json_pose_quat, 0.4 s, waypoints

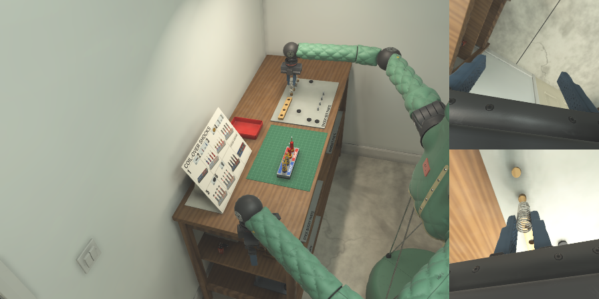R 580 -918 98, 0 0 -100, -95 32 0, 21. L 821 257 231, 0 0 -100, 0 100 0, 110. Base. Camera 755 1018 1395, 10 -73 -67, -99 -3 -12
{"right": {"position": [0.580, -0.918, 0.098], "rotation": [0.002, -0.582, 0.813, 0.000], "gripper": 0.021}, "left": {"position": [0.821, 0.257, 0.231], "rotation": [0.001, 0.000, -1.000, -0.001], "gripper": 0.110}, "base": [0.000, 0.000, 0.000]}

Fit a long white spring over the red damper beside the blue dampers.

{"right": {"position": [0.596, -0.778, 0.138], "rotation": [0.002, -0.582, 0.814, 0.001], "gripper": 0.000}, "left": {"rotation": [0.000, 0.000, -1.000, -0.001]}}
